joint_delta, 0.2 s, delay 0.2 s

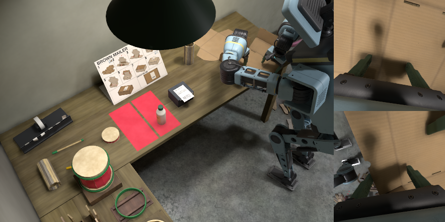R joints 116 22 -99 129 64 -90 18, 377 -51 25, 20 0 -98, 98 -1 20, 86. L joints 115 18 -92 86 83 -77 -21, 545 24 16, 0 -13 -99, -100 0 0, 87. Torso joints 259. Base. Camera -199 1354 1531, 42 -41 -81, -73 -69 -3

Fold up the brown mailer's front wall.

R546521544487561509461499 L497500497502496504502501 B500500500
